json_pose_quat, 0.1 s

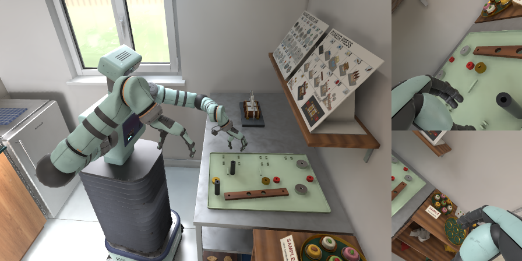R 455 -327 437, 0 0 -100, 100 0 0, 81, tips 13 -10 103, 18 89 104, 3 90 105. L 579 108 123, 0 1 -100, -100 -4 0, 38, tips 13 -14 104, 20 -65 106, 6 -65 106. Base. Camera 682 -825 874, -26 78 -57, 96 28 -4
{"right": {"position": [0.455, -0.327, 0.437], "rotation": [0.001, -0.707, -0.707, 0.002], "gripper": 0.081, "thumb": [0.013, -0.010, 0.103], "index": [0.018, 0.089, 0.104], "middle": [0.003, 0.090, 0.105]}, "left": {"position": [0.579, 0.108, 0.123], "rotation": [0.003, -0.722, 0.692, 0.001], "gripper": 0.038, "thumb": [0.013, -0.014, 0.104], "index": [0.020, -0.065, 0.106], "middle": [0.006, -0.065, 0.106]}, "base": [0.000, 0.000, 0.000]}

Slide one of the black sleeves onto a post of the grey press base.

{"right": {"position": [0.455, -0.328, 0.436]}, "left": {"position": [0.576, 0.067, 0.110], "rotation": [0.000, -0.717, 0.698, -0.001]}}
